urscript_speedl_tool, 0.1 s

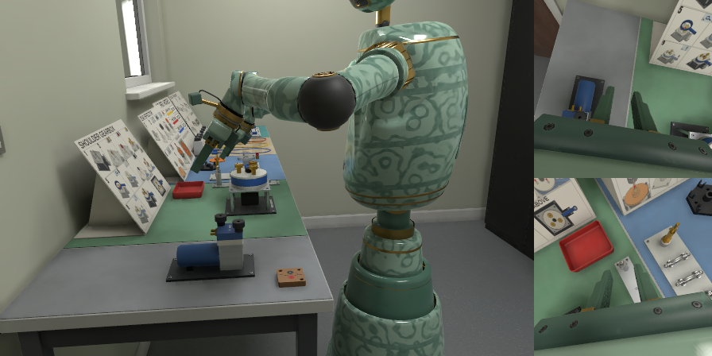R -162 324 1449, -56 82 14, 23 -1 97, 35. L -169 230 921, -57 82 -1, -2 0 100, 28. Base. Camera 1268, -1 28 96, 100 3 0

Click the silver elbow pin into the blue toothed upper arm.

speedl(in_tool([-0.002, -0.001, 0.006, 0.08, 0.07, -0.11]), a=5) # right
rq_move(175) # right
speedl(in_tool([0.000, 0.000, 0.000, 0.00, 0.00, 0.00]), a=5) # left
rq_move(190) # left
set_base([0.000, 0.000, 0.00])
